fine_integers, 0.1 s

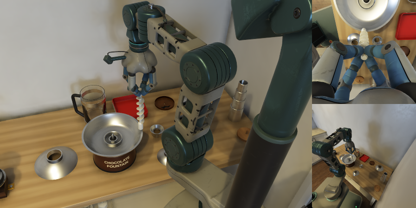R 477 36 318, 0 -1 -100, 47 -88 0, 8, tips 0 -13 157, 14 0 157, 0 14 157, -13 0 157. Camera -186 433 914, 62 -44 -65, -56 -83 2
47734,3642,31760,30408,7668,-92,790,0,-1303,15665,1386,0,15665,0,1387,15664,-1303,0,15689

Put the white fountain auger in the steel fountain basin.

49852,8843,32708,30431,7813,2,0,0,50,14893,-646,0,14452,0,-709,14409,773,0,14431
